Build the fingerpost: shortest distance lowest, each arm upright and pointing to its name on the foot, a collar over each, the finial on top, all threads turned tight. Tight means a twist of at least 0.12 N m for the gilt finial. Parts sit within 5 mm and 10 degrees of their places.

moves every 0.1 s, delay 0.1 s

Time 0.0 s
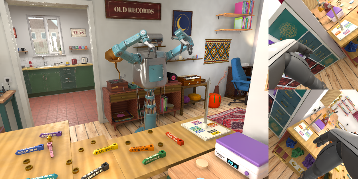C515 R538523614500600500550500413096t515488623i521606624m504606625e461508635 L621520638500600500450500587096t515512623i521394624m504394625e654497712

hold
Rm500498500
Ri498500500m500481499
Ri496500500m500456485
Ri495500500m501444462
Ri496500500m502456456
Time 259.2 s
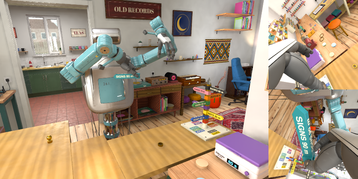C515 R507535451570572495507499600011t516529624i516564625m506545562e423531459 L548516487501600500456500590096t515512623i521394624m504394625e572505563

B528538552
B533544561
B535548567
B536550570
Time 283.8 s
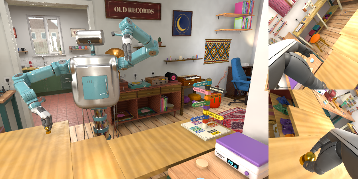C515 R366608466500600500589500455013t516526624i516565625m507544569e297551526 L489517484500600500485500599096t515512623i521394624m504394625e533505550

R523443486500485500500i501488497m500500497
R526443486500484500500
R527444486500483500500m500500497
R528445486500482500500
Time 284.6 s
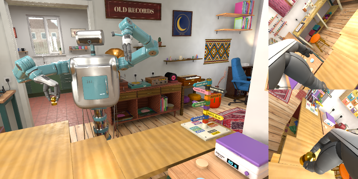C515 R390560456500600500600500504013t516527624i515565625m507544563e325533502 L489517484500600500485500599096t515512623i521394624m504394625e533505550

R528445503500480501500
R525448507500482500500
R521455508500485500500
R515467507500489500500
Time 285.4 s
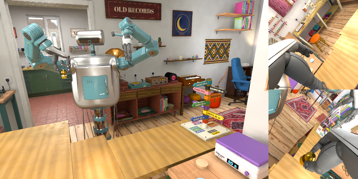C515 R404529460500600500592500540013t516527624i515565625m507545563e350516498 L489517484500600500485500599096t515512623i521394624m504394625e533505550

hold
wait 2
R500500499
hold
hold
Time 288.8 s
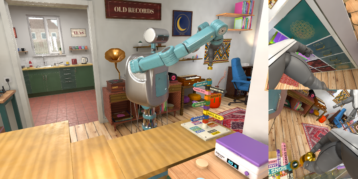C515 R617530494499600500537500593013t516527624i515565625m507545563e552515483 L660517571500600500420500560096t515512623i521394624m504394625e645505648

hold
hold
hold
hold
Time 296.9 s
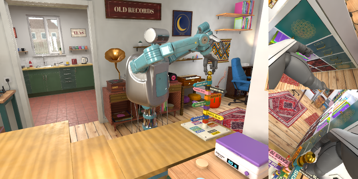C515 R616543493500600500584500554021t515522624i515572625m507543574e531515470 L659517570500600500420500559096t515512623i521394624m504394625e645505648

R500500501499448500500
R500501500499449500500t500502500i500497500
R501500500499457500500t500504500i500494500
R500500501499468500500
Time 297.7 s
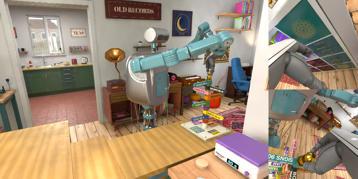C515 R616543493501600501503499600016t515524624i515566626m507543574e554517484 L659517570500600500420500559096t515512623i521394624m504394625e645504648

R500500500499502501500t502518495i503481493m500500497
R500500499500512500500t502523493i504477491e485497490
R500500499500524500500m500500497
R499499498500537500500t501522493i503478492m500500497
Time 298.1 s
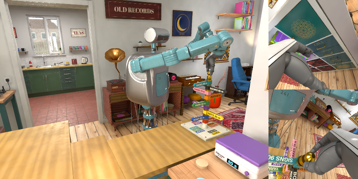C515 R616544494500600500515500599012t515526624i516564625m507543571e549517480 L660517571500600500420500559096t515512623i521394624m504394625e645506648

R499499499500547500500m500500497
R499499499500552499500t503522494m500500497
R499499499500553499500m500500497
R499499499501553499500e463482493
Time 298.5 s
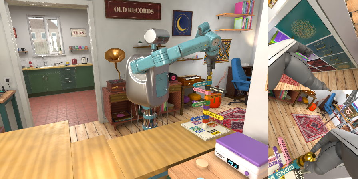C515 R616544493500600499574501568012t515527624i515565625m507544568e531515471 L659517570500600500420500559096t515512623i521394624m504394625e645505648

R499499500501553499500m500500497
R499499500500553499500
R499499500500552500500e496472511
R500499500500552500500t502520493m500501498
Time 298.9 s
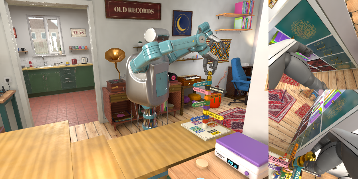C515 R616544493500600500600500497012t516528624i515565625m507544565e523504472 L659517570500600500420500559096t515512623i521394624m504394625e645505648

R500499501500553499500e517470520
R499499501500553499500
R500499500500553500500
R500499500499553500500e537481531
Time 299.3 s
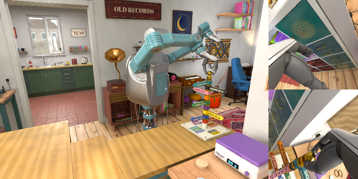C515 R616544493500600501570501429012t516528624i515565625m507545563e533494482 L659517570500600500420500559096t515512623i521394624m504394625e645505648

R500499501499553500500
R500499501499553500500
R500499501500551500500t501516495i503482494e539500531
R500499501500542500500t500505499i501494499
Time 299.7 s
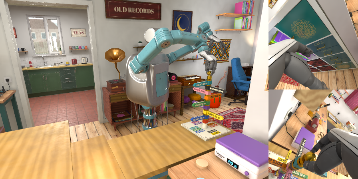C515 R616544493500600500500500400013t516527624i515565625m507545563e548491495 L659517570500600500420500559096t515512623i521394624m504394625e645505648

R500499501499529500500t500499500i500501500
R500499501499506500500t500499500i500501500
R500499500500483500500t500498500i500502500
R500499500500464500500t500498500i500501500
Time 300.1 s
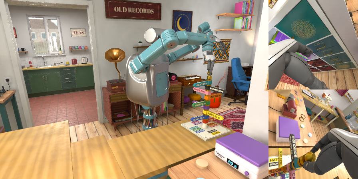C515 R616543493501600500473500404016t516525624i515567626m507545563e551491498 L660517570500600500420500559096t515512623i521394624m504394625e645505648

R500500500500453500500t500496500i500503500e465495475
R500500500500448500500
R500500500500448500500t500499500i500503500m500500502
R500501500500448500500m500499506e462513470
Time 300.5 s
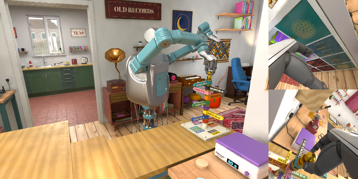C515 R616543493500600500541500409021t516522624i515570626m507545563e536492485 L659517570500600500420500560096t515512623i521394624m504394625e645505648

R500501499500448500500t500500501m500498507
R500500500500448500500m499499507
R500500500501448500500m499500505
R500500499501449500500e486528483
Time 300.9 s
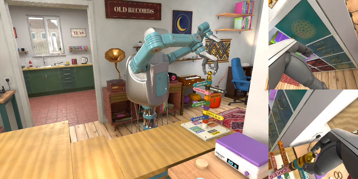C515 R616544494500600500593500463021t515522625i515572626m506543571e524502474 L659517570500600500420500559096t515512623i521394624m504394625e645505648

R500500498500449500500m500500502
R500500499499448500500m500500502
R500501499500448500500
R501501500500447500500m500501501e530518503
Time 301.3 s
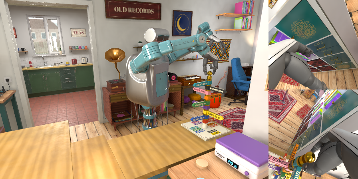C515 R616543493500600500593500536021t515522625i515572626m506543574e527513470 L659517570500600500420500559096t515512623i521394624m504394625e645505648

R501501500500447500500
R501500501499447500500
R500501501499449500500t499505500i500495500
R500500500499457500500t499507500i500493500
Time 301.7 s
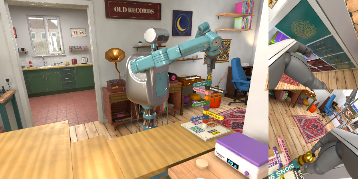C515 R616543493500600500541500591021t515522625i515572626m506544574e545517477 L659517570500600500420500559096t515512623i521394624m504394625e645505648

R500500500499468500500i500493500
R500500500499482500500t500506499i500493499
Rt501506498i501493498
Rt501515496i502485496m500500497
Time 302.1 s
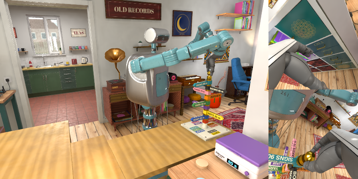C515 R616544493501600501503499600014t515527625i515567626m506544574e555517485 L659517570500600500420500559096t515512623i521394624m504394625e645505648

Rt502523492i504477492
R500500500499502501500t502524492i504476491m500500497
R500499500500512500500t502524492i504475491m500500497e486498489
R499499500500524500500i504476491m500500497
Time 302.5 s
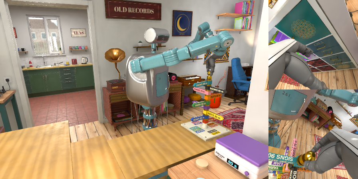C515 R616544493500600500506500600011t515528624i515565625m506544571e552517483 L659517570500600500420500559096t515512623i521394624m504394625e645505648

R499499499500537500500m500500497
R500499499500547500500m500500497e452495475
R500499500500552499500
R499499500500553499500m500500497
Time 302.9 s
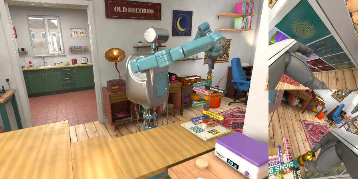C515 R616544493500600499560501580011t515528624i515565625m506544567e534515472 L659517570500600500420500559096t515512623i521394624m504394625e645505648

R500499500501552499500
R500499500501552499500m500500497e474476501
R500499501500552500500
R500499501500552500500
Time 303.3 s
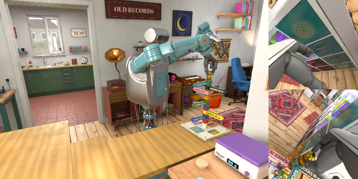C515 R616544493500600500599500516011t515528624i515565625m507544564e523506471 L659516570500600500420500560096t515512623i521394624m504394625e645505648

R501499501501553499500m500501499
R501499500500553499500e517470521
R501499500500552500500
R501499500500552500500
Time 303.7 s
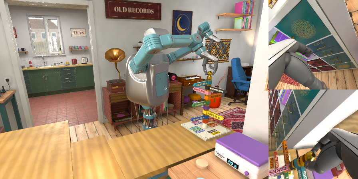C515 R616544493500600500582500443012t514528624i515565625m507545563e529494479 L659517570500600500420500559096t515512623i521394624m504394625e645505648

R501499500500553500500e538482531
R501499500500553500500
R501499500499553501500
R502499500500551501500t503519494i503482494e541502531
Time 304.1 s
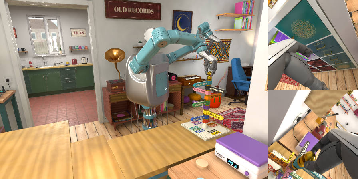C515 R616544493501600501520500402012t514528624i515565625m507545563e544490493 L659517571500600500420500559096t515512623i521394624m504394625e645505648

R501499500500543501500t501506499i501494499
R501499500500531500500t501500500i500501500
R501499500500507500500t501499500i500501500
R501499500500483501500t501499500i500502500
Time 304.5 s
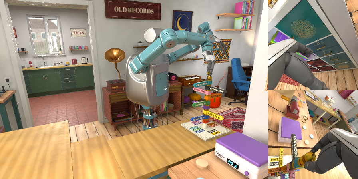C515 R616544493501600500467500405015t512526625i515566626m507545563e553491500 L659517570500600500420500559096t515512623i521394624m504394625e645505648

R500500500500464501500t501498500i500502500e474492483
R499500500500453500500t501495500i500505500m500500502
R499500501500449500500t501495500m500499505
R499500500500448500500t501497500m500500506e460507469
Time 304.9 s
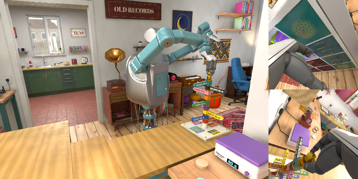C515 R616544493501600500522499402020t514523625i515570626m507545564e540490489 L659517571500600500420500559096t515512623i521394624m504394625e645505648

R500500500501448500500t501500500m500500506
R500499501501448500500m500500506
R500500500500448500500m500500502e470523475
R500501499500448500500m500500502
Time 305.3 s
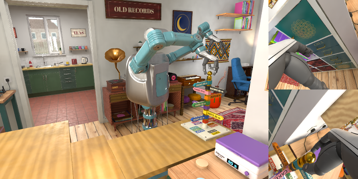C515 R616543493500600500584500445022t514521625i515572626m507544571e526497477 L659517570500600500420500559096t515512623i521394624m504394625e645505648

R500500500500448500500m500500502
R500500499500449500500
R500500499500448500500
R500501499500448500500
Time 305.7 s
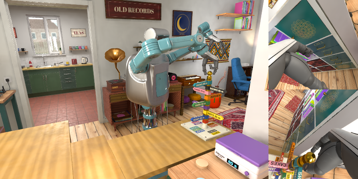C515 R616543493500600500598500518022t515522625i515572626m507544573e524510470 L659517570500600500420500559096t515512623i521394624m504394625e645505648

R500501500500448500500e529519502
R500501501499447500500
R501500501499447500500
R501500500500449500500t500504500i500496500e550501525
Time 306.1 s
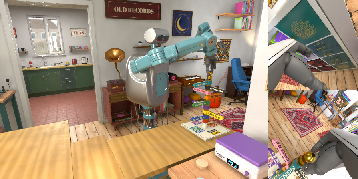C515 R616544493500600500558500581022t515522625i515572626m507544574e539517474 L659517570500600500420500559096t515512623i521394624m504394625e645505648

R500500500500457500500t500506500i500494500
R499500501499468500500t500506500i500494500
R499500501498482501500t500506500i500493500
Rt500501500i500493500
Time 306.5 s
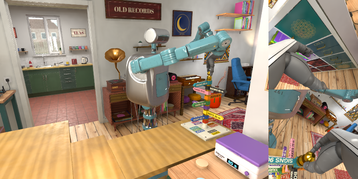C515 R616544493501600501506499600015t515526625i515567626m507544574e554516484 L659517570500600500420500559096t515512623i521394624m504394625e645505648

Rt501506498i501494498
Rt501515496i502486496m500499498
Rt502524492i504479492m500500497
Rt502525492i504477492
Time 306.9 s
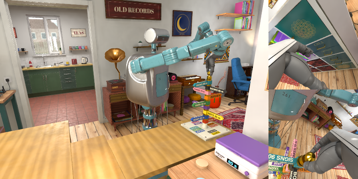C515 R616544493500600500504500600013t515527625i515565626m507544573e554516485 L659517570500600500420500559096t515512623i521394624m504394625e645505648

R500499500500506500500t502525492i504476491m500500497
R500499500500517500500m500500497
R500499499500531499500m500500497
R500499499500543499500m500500497e452497473
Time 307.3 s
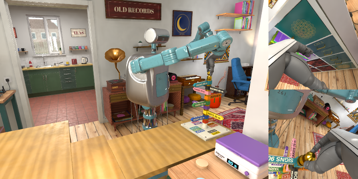C515 R616544493500600500521500598012t515528624i515565625m507544569e547517478 L659517570500600500420500559096t515512623i521394624m504394625e645505648

R500499500500550500500
R500499500500552500500m500500497
R500499499501552499500
R500499500501552499500e468478498
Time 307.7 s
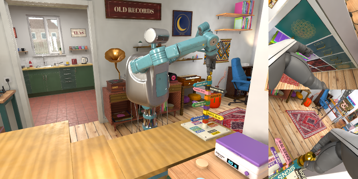C515 R616544493499600499580501560012t515528624i515565625m507544566e528513470 L659517570500600500420500559096t515512623i521394624m504394625e645505648

R500499500500552499500m500501497
R500499500500552500500
R500499500501553500500
R500499500501553500500
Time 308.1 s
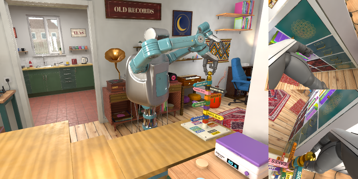C515 R616544493500600500599500488012t515528624i515565625m507545563e523501474 L659517570500600500420500559096t515512623i521394624m504394625e645505648

R500499500500552500500e521470524
R500499500500552500500
R500499500500553500500
R500499500500553500500e538485532
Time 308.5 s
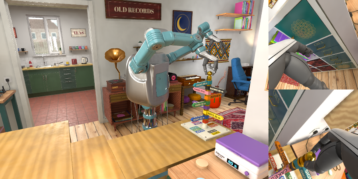C515 R616544493500600500563500422012t515528624i515565625m507545563e534491485 L659517570500600500420500559096t515512623i521394624m504394625e645505648

R500499500499552500500
R500499500499552500500
R500499500500547500500t501513497i502488497
R500499500500537500500t501500500i500499500e527506521
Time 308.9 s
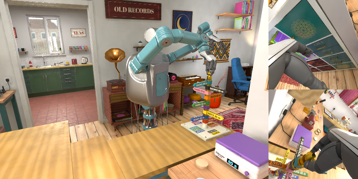C515 R616544493500600500491500400012t515528624i515565625m507545563e550490498 L659517570500600500420500559096t515512623i521394624m504394625e645505648

Rt500499500i500501500
R500499500500494500500t500499500i500501500
R500500500500472500500t500498500i500501500
R499500500500457500500t500498500i500502500
